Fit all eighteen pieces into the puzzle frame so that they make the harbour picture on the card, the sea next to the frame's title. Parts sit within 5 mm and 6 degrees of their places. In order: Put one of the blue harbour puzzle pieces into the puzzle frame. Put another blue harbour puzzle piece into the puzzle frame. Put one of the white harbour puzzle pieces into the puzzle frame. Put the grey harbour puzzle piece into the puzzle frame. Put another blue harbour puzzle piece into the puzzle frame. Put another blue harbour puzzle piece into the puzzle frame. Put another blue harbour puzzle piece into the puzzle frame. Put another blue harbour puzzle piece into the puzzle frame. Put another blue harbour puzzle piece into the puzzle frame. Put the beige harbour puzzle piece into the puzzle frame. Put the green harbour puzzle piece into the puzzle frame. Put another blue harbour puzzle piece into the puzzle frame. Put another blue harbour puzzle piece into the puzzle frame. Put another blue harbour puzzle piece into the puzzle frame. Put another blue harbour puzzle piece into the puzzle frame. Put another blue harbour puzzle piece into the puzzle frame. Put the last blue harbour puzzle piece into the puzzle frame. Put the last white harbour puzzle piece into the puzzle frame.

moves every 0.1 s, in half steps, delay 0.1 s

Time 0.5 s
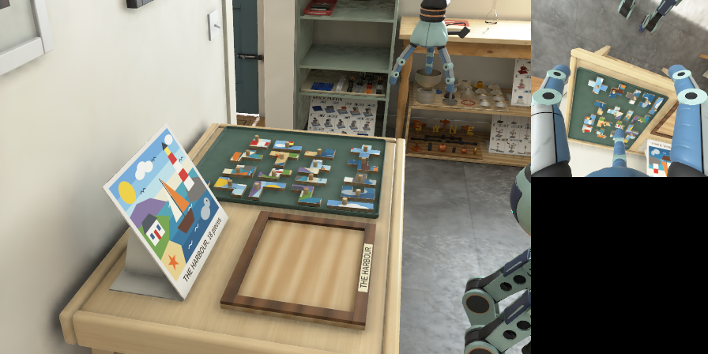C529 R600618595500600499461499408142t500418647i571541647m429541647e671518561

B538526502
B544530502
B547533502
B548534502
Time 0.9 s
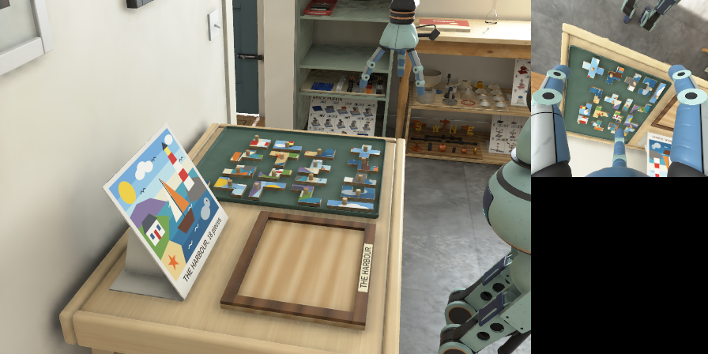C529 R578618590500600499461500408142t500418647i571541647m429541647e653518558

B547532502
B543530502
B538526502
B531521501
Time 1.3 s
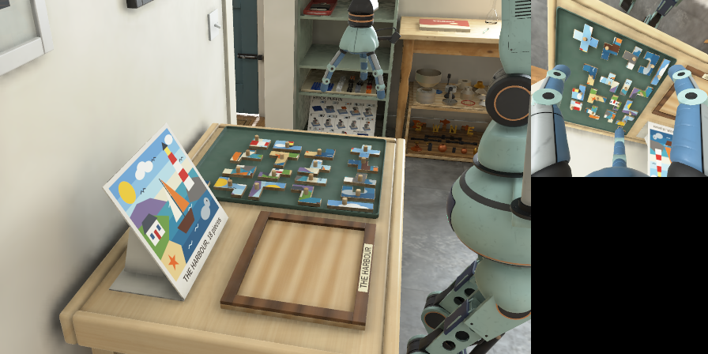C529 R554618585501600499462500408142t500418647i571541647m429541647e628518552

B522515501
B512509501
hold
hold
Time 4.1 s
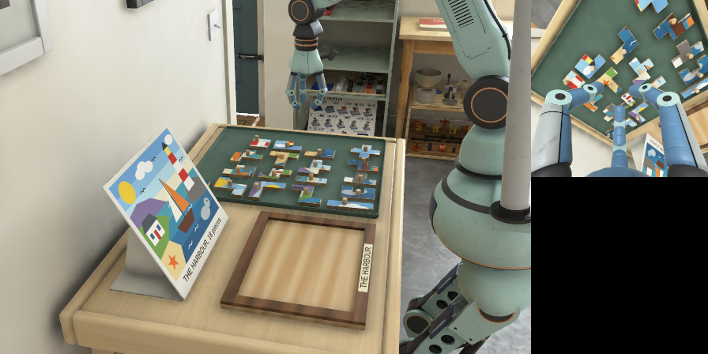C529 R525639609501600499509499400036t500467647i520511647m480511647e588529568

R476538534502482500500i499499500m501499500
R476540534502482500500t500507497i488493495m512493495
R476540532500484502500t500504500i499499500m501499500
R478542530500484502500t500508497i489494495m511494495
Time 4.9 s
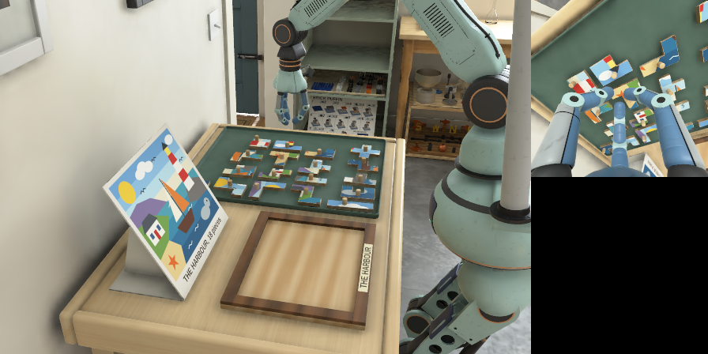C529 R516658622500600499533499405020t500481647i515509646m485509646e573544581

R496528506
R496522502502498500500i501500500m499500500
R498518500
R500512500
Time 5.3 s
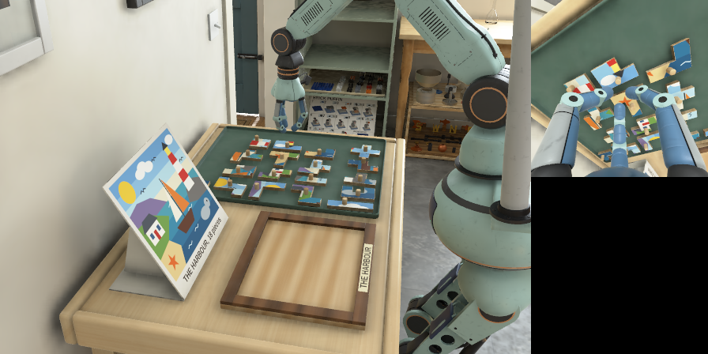C529 R515663623500600500534500406022t500481646i516509647m484509647e571546583

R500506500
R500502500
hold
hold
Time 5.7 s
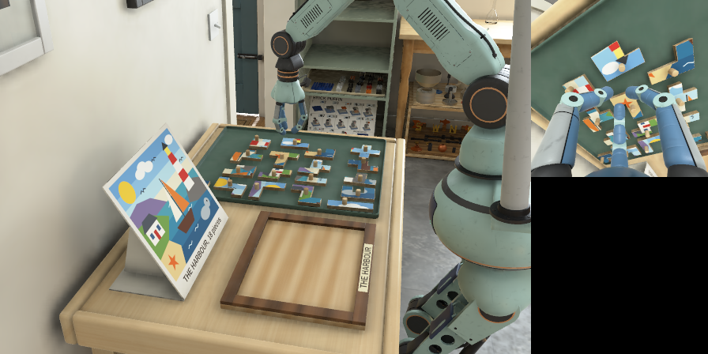C529 R515664623500600500534500406022t500481646i516509647m484509647e570547583

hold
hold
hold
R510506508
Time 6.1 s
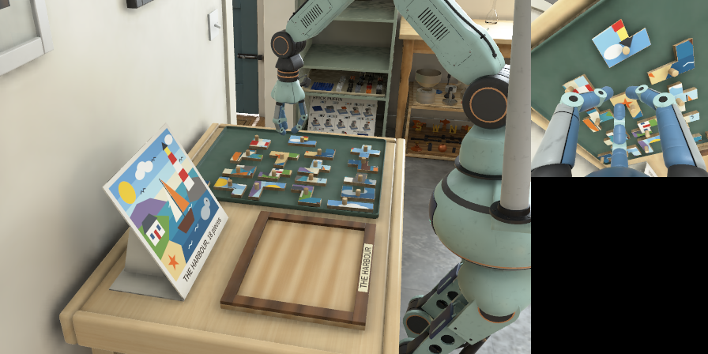C529 R515664623500600500534500406022t500481646i516509647m484509647e570547583

R522512520
R540520536
R555526547498502500500
R544522540
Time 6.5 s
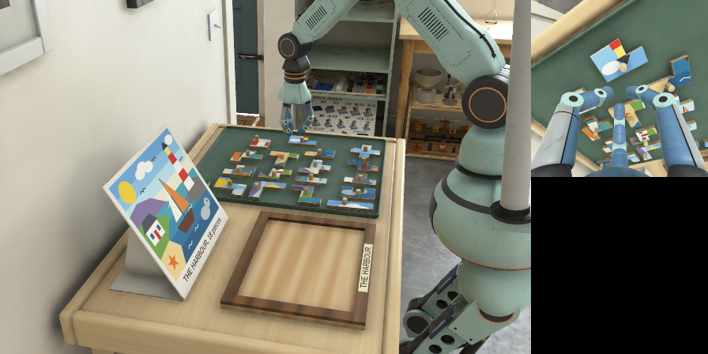C529 R522667629500600500534500406022t500481646i516509647m484509647e572547585

R528514524
R512506510
hold
hold
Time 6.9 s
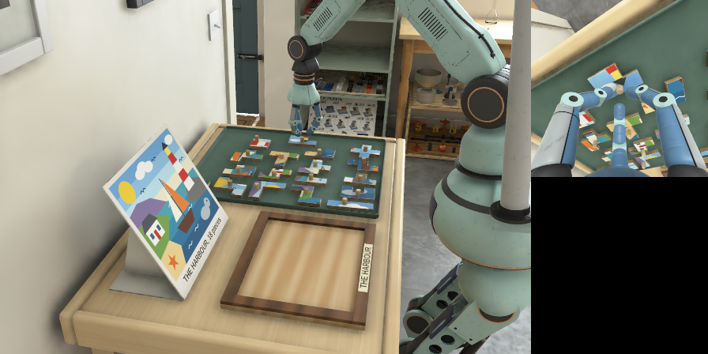C529 R527670633500600499533499406022t500481646i516509647m484509647e574548589

R500500500
R500502500
R500512500
R500522500502498500500
R500526500
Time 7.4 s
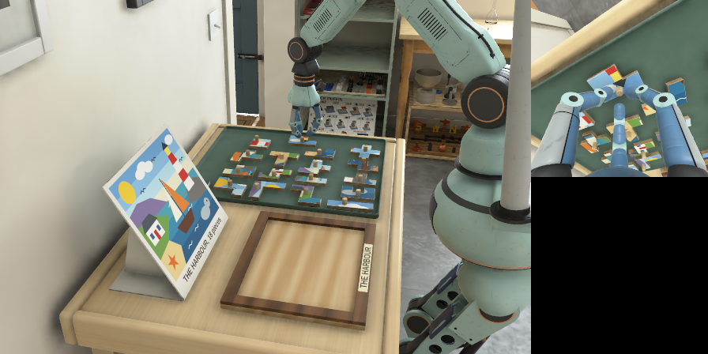C529 R527672633500600499534499406022t500481646i516509647m484509647e573549590

R500524500
R502514500
hold
R500500500
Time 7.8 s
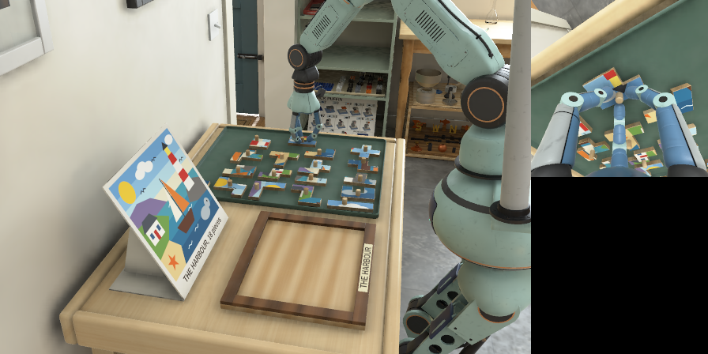C529 R527676633500600500534500406022t500481646i516509647m484509647e572551591

Rt500505500i495497500m505497500
hold
hold
Rt500505500i495497500m505497500
Ri495497500m505497500
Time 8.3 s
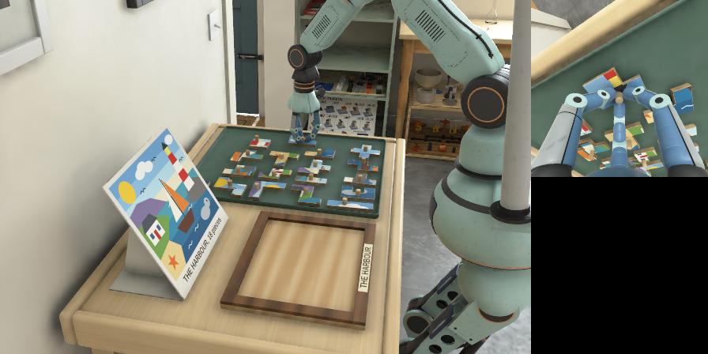C529 R527676633500600500534500406012t500486646i512507647m488507647e572551591

Rt500505500i495497500m505497500
Rt500502498i496498497m504498497
Rt500505496i492495494m508495494
Rt500508495i488493492m512493492
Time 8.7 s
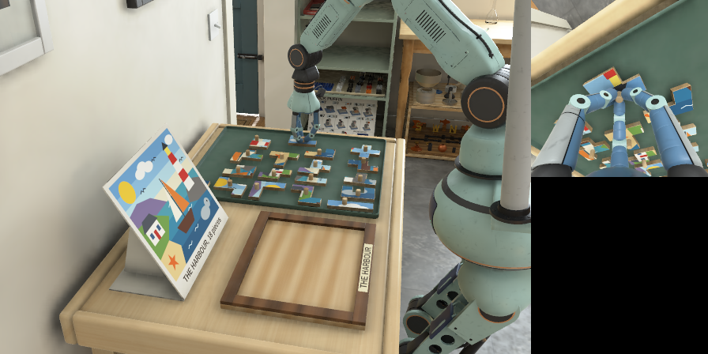C529 R527676633500600500534500406008t500487647i510506647m489506648e572551591

Ri489494493
Rm511494494
hold
Ri490495494
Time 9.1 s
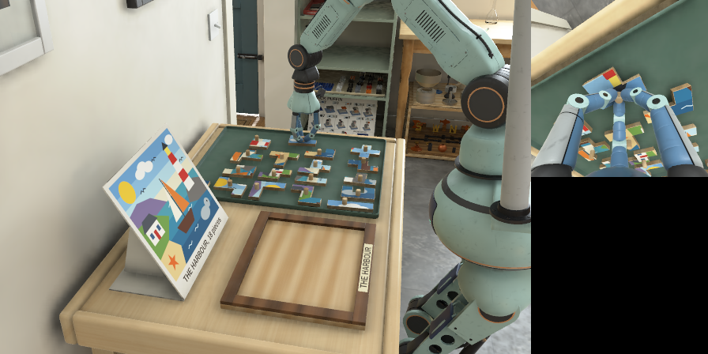C529 R527676633500600500534500406007t500488646i510505646m490505646e572551591

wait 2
R500484500
R500468498
R498458488500504500500
R496456476500510498500
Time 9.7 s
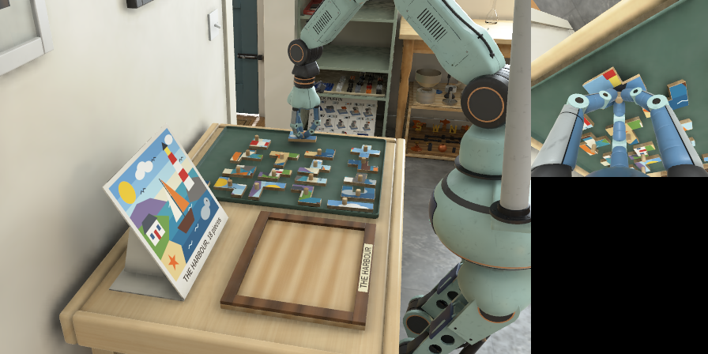C529 R527671633500600500534500406007t500488646i510505646m490505646e573549590

R491460454500518500500
R485472430500526500500
R479484404500538500500
R475494384500546500500
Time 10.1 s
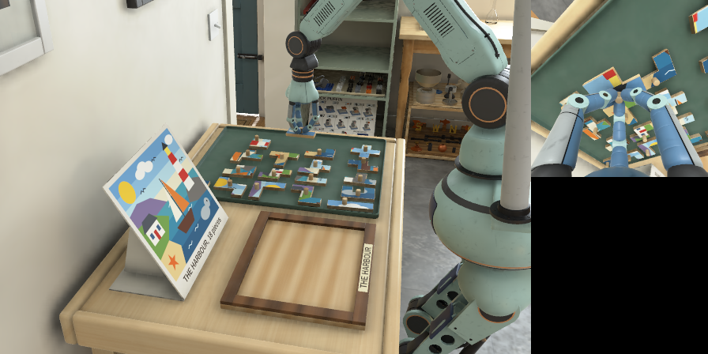C529 R525664621500600501518501402007t500488646i510505646m490505646e575542582

R475500374498550500500
R475500374498550500500
R475500376498548500500
R475500378498548500500
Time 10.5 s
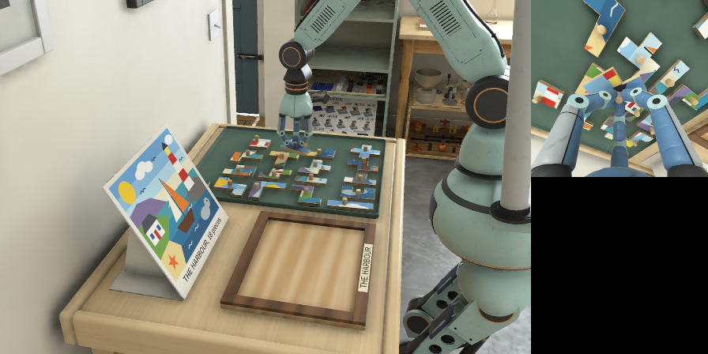C529 R519663594501600501481501402007t500488646i510505646m490505646e574538570

R473502374498550500500
R473500376498550502500
R475500376498550502500
R475500374496550500500
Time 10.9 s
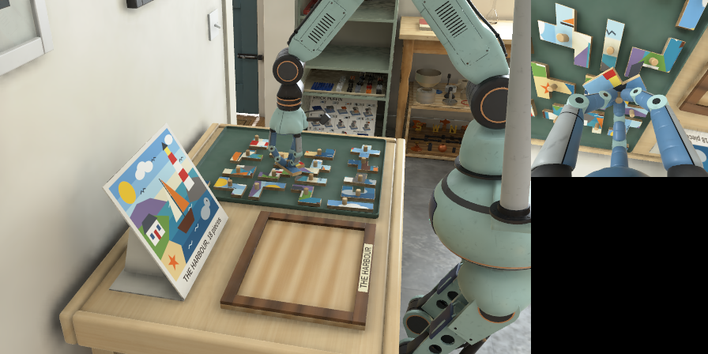C529 R513663563501600501442502418007t500488646i510505646m490505646e571537555

R473500376496548500500
R473500376498550502500
R475502374498550500500
R473500378498548500500
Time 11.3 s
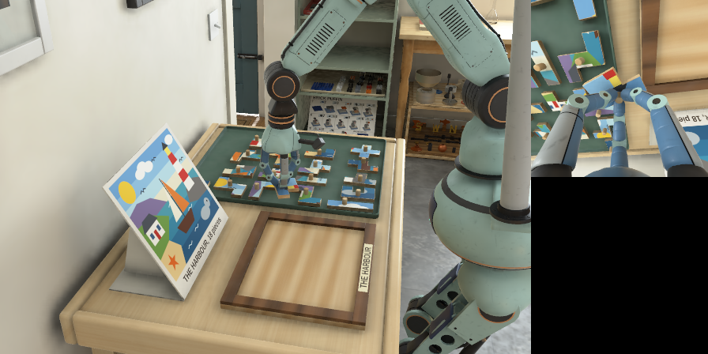C529 R507663536501600501417501445007t500488646i510505646m490505646e567539544

R477502394498542500500
R483506418496534502500
R487512446496522502500
R492514470498512500500
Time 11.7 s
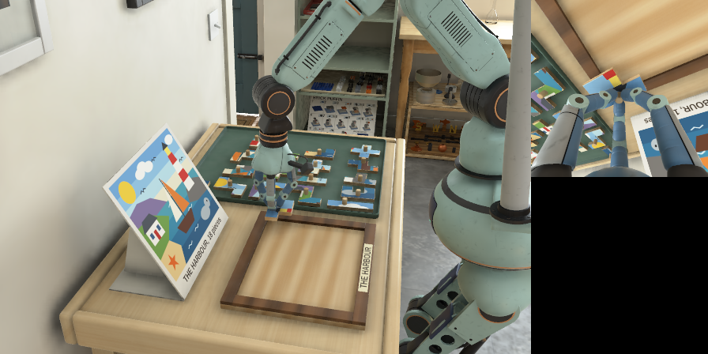C529 R503665518501600500405501468007t500488646i510505646m490505646e564542536

R496518486
R500520496
R500520500
R500516500
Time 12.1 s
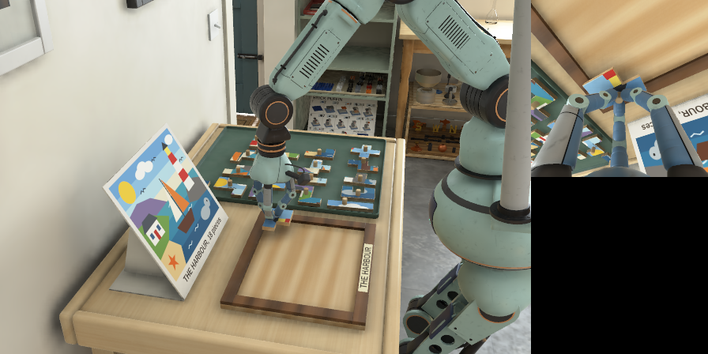C529 R502668516501600500405501470007t500488646i510505646m490505646e562544534

hold
hold
hold
R496502500502502500500t500508496m511493493
R492504498502504498500
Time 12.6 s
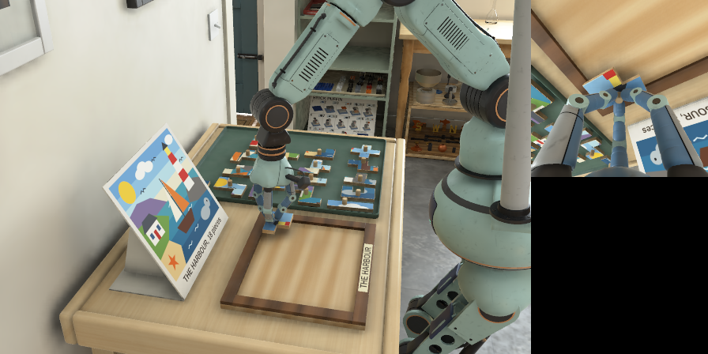C529 R502670516501600500405501470007t500488646i510505646m490505646e561545534

R494506496
R498508498i491494495
R500510500
R500510500
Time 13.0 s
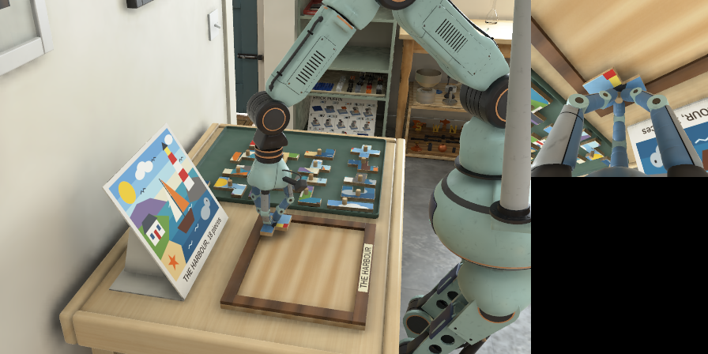C529 R501671516502600500404502471007t500488646i510505646m490505646e560547534

R500510500
R500510500
R498510504
R496508506
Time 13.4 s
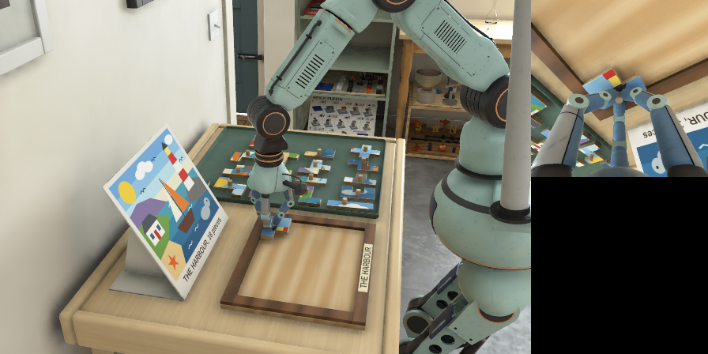C529 R501673516502600500404502471007t500488646i510505646m490505646e559548533

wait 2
Rt500506497i492496496m507495496
Rt500502499i497499499m503498499
Rt500499500i501501500m499501500
Rt500497500i503502500m497502500
Rt500495500i504502500m496502500
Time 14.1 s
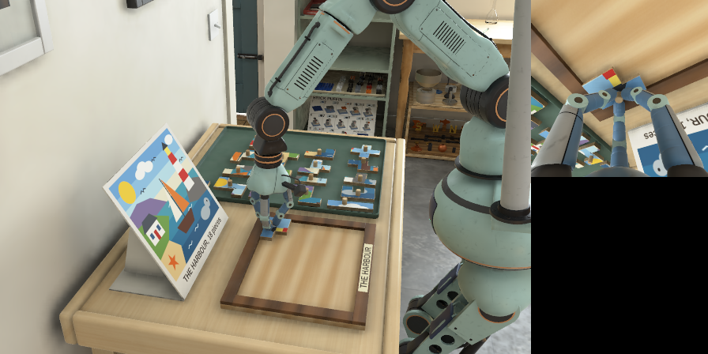C529 R501674516502600500404502471010t500486646i511506647m490506646e558549534

Rt500494500i505504500m494503500
Rt500497500i506504500
Ri505504500m497502500
hold
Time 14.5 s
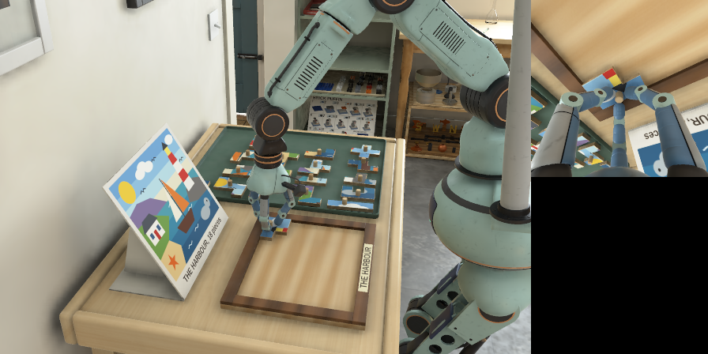C529 R501674516502600500404502471021t500481646i516509646m484509646e558549534

Ri500501500
Ri499499500
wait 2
R500486500
R502470502
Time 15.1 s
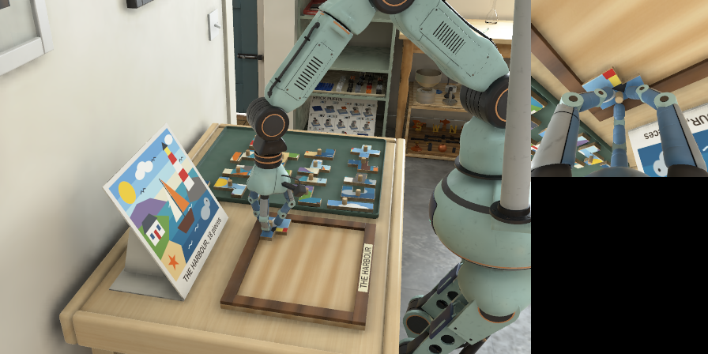C529 R501674516502600500404502471022t500481646i517509646m484509646e558549534

R506464510500496500500
R510466522498492502500
R520474542498486502500
R531484564498478500500
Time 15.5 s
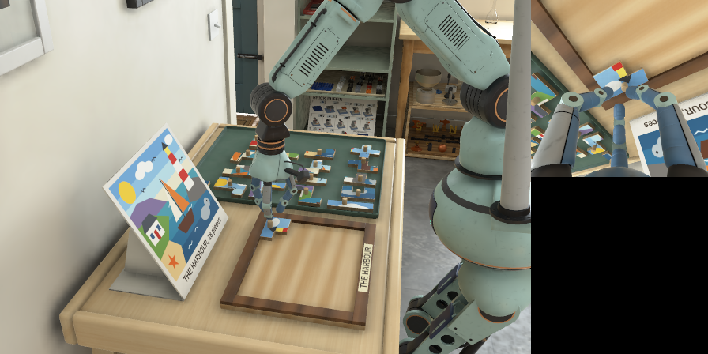C529 R503667520501600500406500467022t500481646i517509646m484509646e562544536

R541492588500470500500
R551498607500462500500
R555500615500460500500
R555500617502460500500
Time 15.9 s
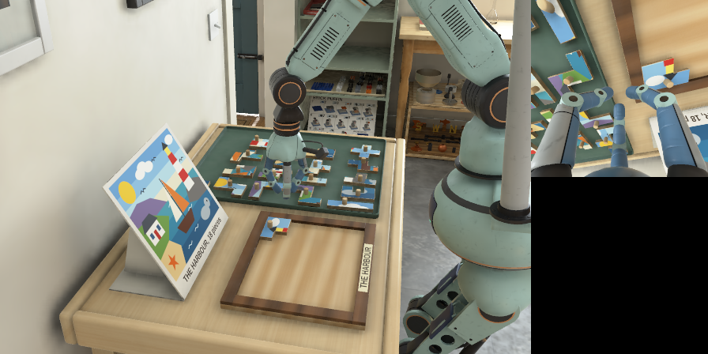C529 R512665540500600498416499445022t500481646i517509646m484509646e569538545

R555500615502460498500
R553500611502460498500
R545504595502466500500
R537510574502474500500
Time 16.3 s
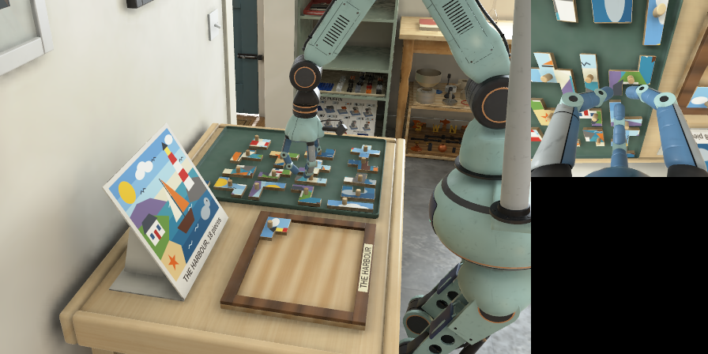C529 R524665564500600498436499423022t500481646i517509646m484509646e576533556

R525514550502482498500
R512516530502490498500
R506516514
R502514504
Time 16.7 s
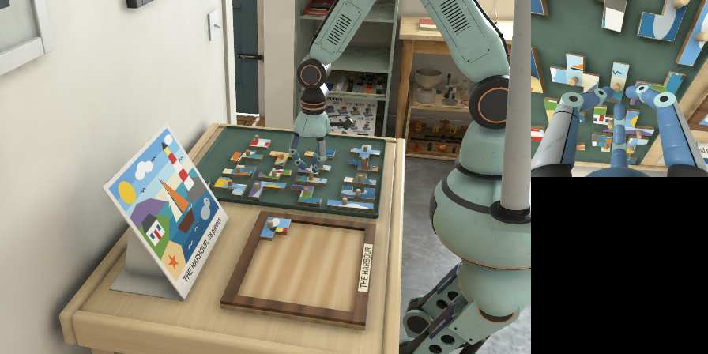C529 R529668574501600498445499416022t500481646i517509646m484509646e577534561

R500508500502500500500
hold
R500500500
hold
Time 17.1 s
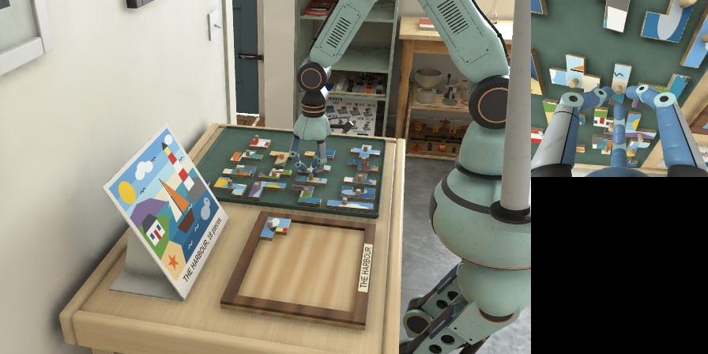C529 R529670574501600499446500416022t500481646i517509646m484509646e575534561

R500502500
R500512500
R500522500
R500526502
R500522502
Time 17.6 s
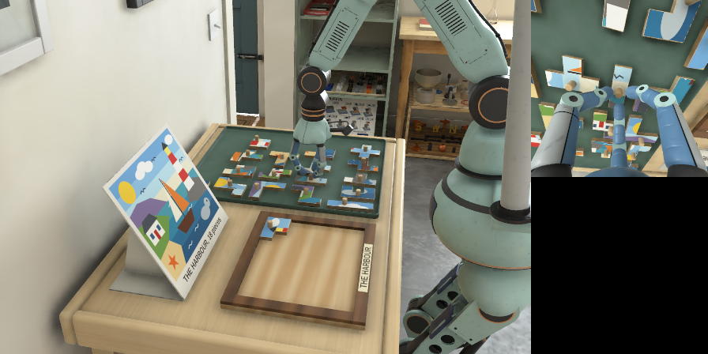C529 R529673574501600499445500416022t500481646i517509646m484509646e574536562

R500512500
hold
hold
Rt500504500i496498500m504498500
hold
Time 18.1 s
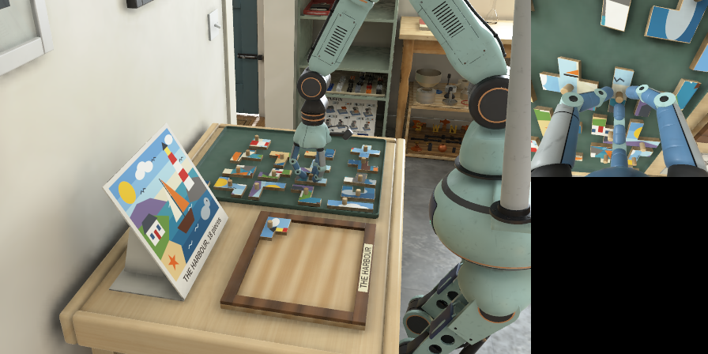C529 R529675574501600499445500416022t500481646i517509646m484509646e572537563

Rt500504500m504498500
Rt500504500i496498500m504498500
Rt500504500i496498500m504498500
Rt500504500i496498500m504498500
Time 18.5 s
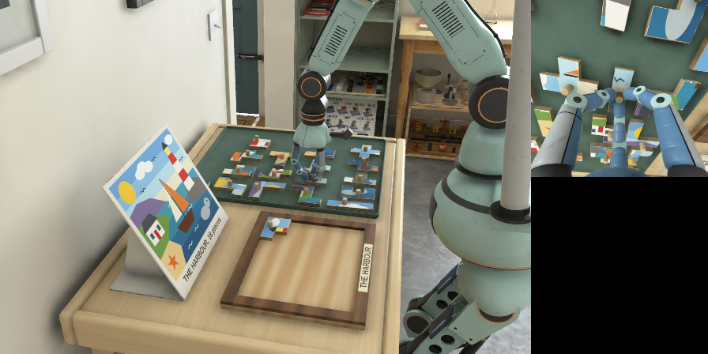C529 R529675574501600499445500416013t500486646i513507646m488507647e572537563

Rt500500501i498499500m501500500
R500502500t500502499i496498498m504497498
R500502500t500506497i492496495m508495495
Rt500509495i489494493m511493493
hold
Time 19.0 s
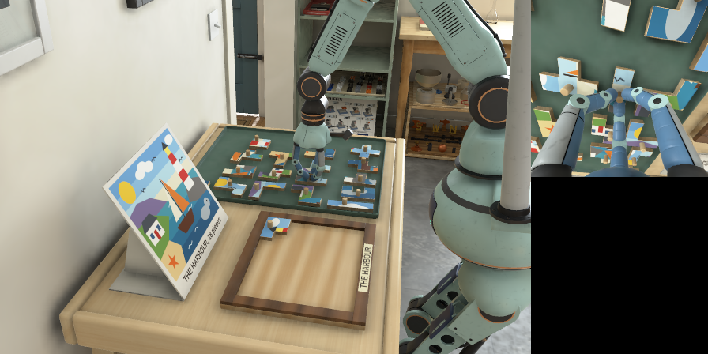C529 R529675574501600499445500416007t500488646i510506646m490505646e572538563

Ri491495495m510495494
Rt500507496
hold
hold
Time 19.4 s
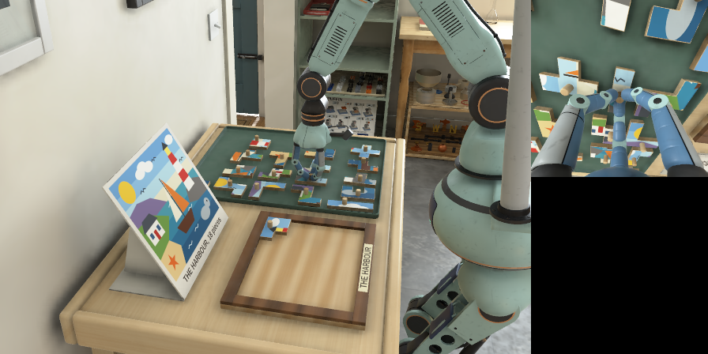C529 R529675574501600499445500416007t500489646i510506646m490506646e572538563

R500484500
R500468500
R500458496500506502500
R500456488500516502500
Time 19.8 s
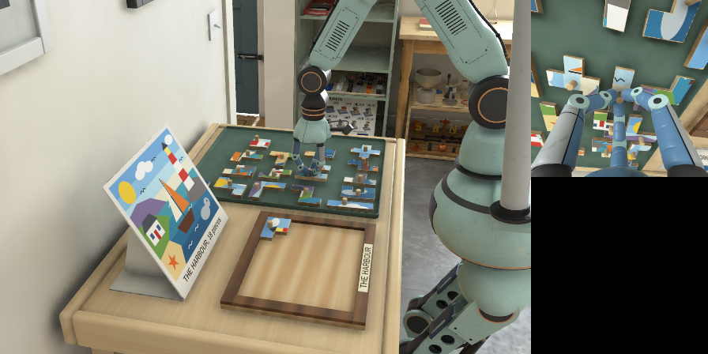C529 R529670574500600499444500417007t500489646i510506646m490506646e576534561

R498460480500530502500
R498472470500546502500
R496484458500564500500
R495494450500578500500
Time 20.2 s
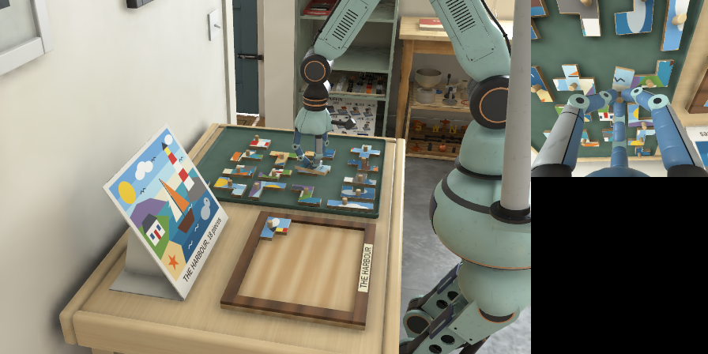C529 R529663568499600500420499441007t500489646i510506646m490505646e581530557

R495500446498586500500
R495500444498588502500
R495500446498586500500
R495500446498586500500
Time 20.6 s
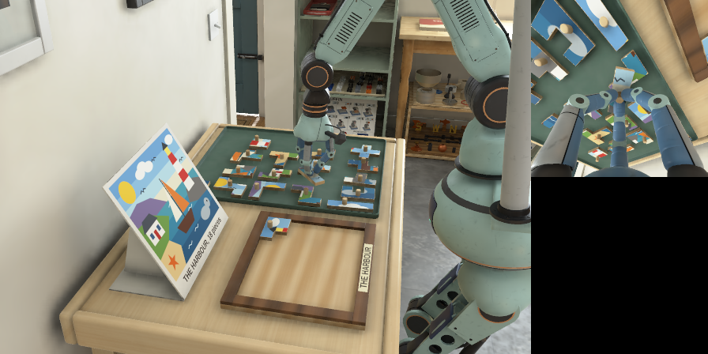C529 R528663557499600501400499493007t500489646i510506646m490505646e580530553

R493502446498588500500
R495500446498586500500
R495500446498586500500
R495500444498586502500
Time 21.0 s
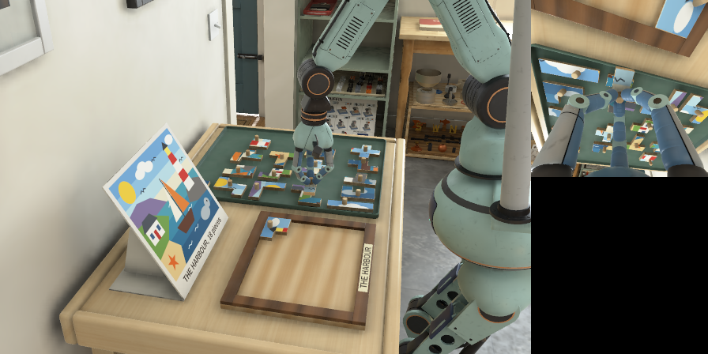C529 R527663546500600501416499555007t500489646i510506646m490505646e579531549

R495500444498586502500
R495500444498588500500
R493500446498586500500
R493500446498586500500
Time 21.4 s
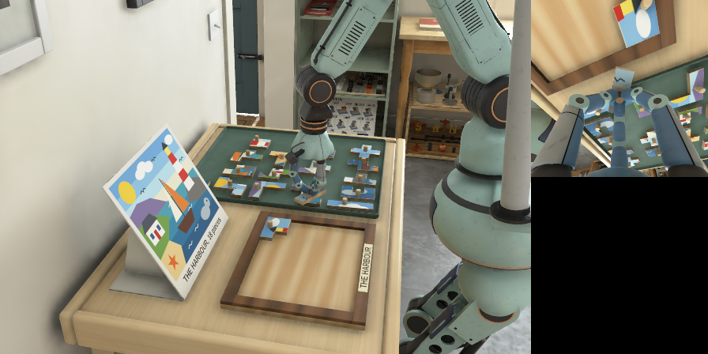C529 R525663533500600501467499594007t500489646i510506646m490505646e578531544

R495500446498586500500
R497500448498584500500
R498502456500572500500
R496506466500556500500
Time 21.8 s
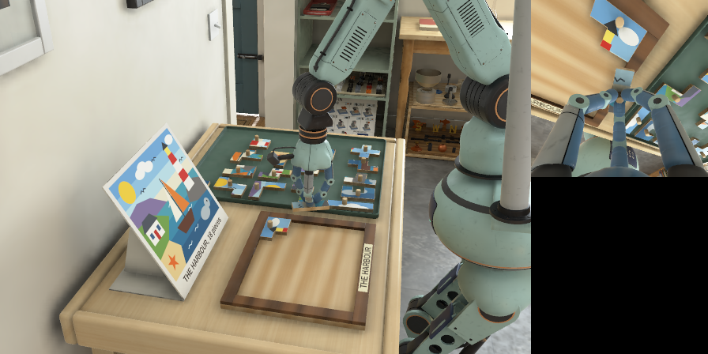C529 R524663522501600501529499596007t500489646i510506646m490505646e576532539

R498512476498538500500
R500516486498522500500
R500520494
R500524498500502500500
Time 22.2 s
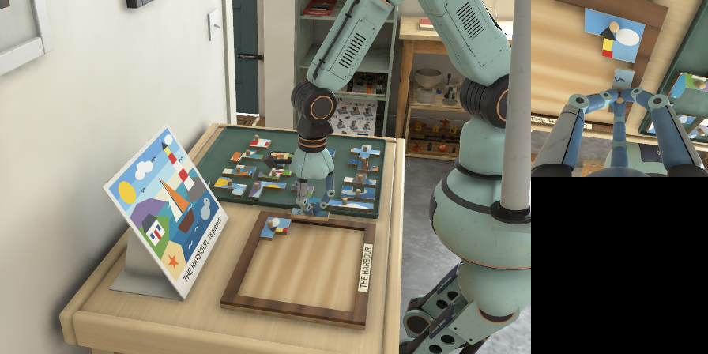C529 R524666517501600500552499585007t500489646i510506646m490505646e574534536

R500522500
R498516500
R500510502
hold
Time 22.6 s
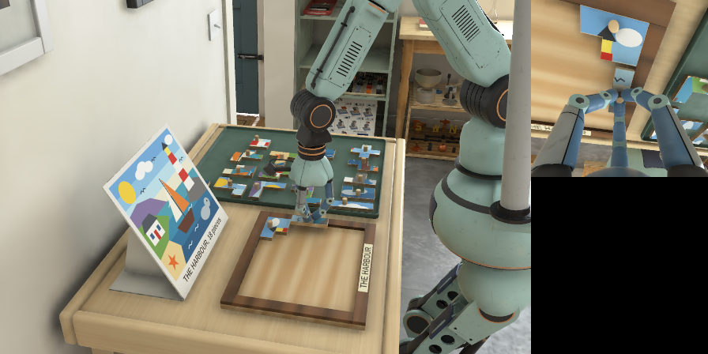C529 R524670517501600500552499585007t500489646i510506646m490505646e571537535

R500500500
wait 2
R500500500498502500500
R500502498498504498500
R500506500
